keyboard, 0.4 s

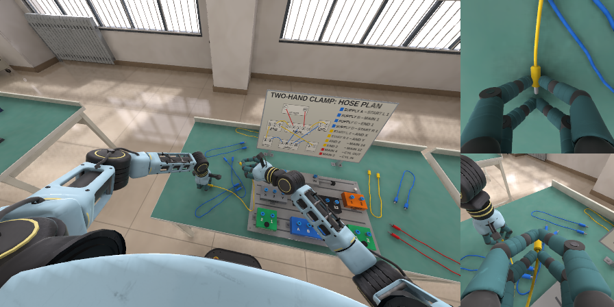R 68 575 359, -59 51 62, 73 0 69, 0, tips 19 -3 130, 19 5 132, -19 7 132, -19 -7 132. L -132 761 352, 0 100 0, -20 0 -98, 5, tips 19 9 129, 19 -13 130, -19 -6 130, -19 4 130. Base. Camera 766, 0 81 59, 100 0 0

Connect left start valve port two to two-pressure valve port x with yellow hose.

R> d2 s4 k3 e3 l2 L> d5 r65 s8 k1 q1 l9 x5 thumb 0 1 1
